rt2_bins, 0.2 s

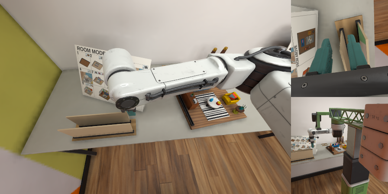R 703 239 169, 0 -2 -100, -100 1 0, 30. Base. Head -3 57. Camera 512 191 561, 54 -3 -84, -5 -100 0

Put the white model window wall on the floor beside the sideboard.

0 128 165 128 130 128 133 173 128 128 128 128 128
